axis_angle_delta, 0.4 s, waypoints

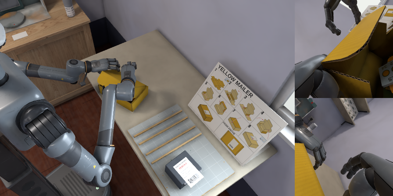R 550 -66 1049, 47 26 -84, 53 68 51, 57, tips 17 9 124, 27 83 124, 6 83 124, -16 84 121. L 559 87 958, 64 -11 -76, -60 55 -58, 46, tips 17 -16 124, 26 -78 124, 6 -78 125, -15 -79 121. Base. Camera 21 -731 2019, 41 42 -81, 71 -70 0

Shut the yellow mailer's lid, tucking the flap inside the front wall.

right position: -3.5 4.4 1.1; rotation: -0.04 0.63 -0.78 17.5; gripper: 5.7; thumb: 0.0 0.0 0.0; index: 0.0 0.0 0.0; middle: 0.0 0.0 0.0; ring: -0.1 0.0 0.0
left position: 0.1 0.0 -0.1; rotation: 0.48 -0.85 0.23 0.3; gripper: 4.8; thumb: -0.1 0.3 0.0; index: 0.0 0.0 0.0; ring: 0.0 0.0 0.0
base: 0.0 0.0 0.0
